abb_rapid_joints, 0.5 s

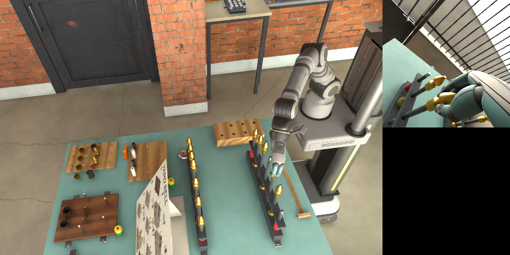R joints -18 29 37 76 -6 38 -24, 433 432 240, 12 7 -99, 33 94 11, 6, tips 12 31 104, 21 52 106, 5 47 104. Torso joints 549. Base. Camera 735 959 1070, -4 -68 -73, -99 12 -5
MoveAbsJ [-18.2,29.0,36.7,75.9,-5.6,37.9,-23.9], vmax, fine, tool0;
g_MoveTo 6.0;
Set_thumb [12.4,30.6,103.7];
Set_index [20.8,51.7,106.1];
Set_middle [5.5,46.7,103.9];
Set_torso [549.2];
Set_base [0.0,0.0,0.0];

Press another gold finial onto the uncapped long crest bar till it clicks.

MoveAbsJ [-18.2,29.0,36.7,76.2,-5.6,37.7,-23.9], vmax, fine, tool0;
g_MoveTo 17.0;
Set_thumb [11.7,23.7,104.5];
Set_index [20.8,57.4,105.8];
Set_middle [5.5,53.4,104.6];
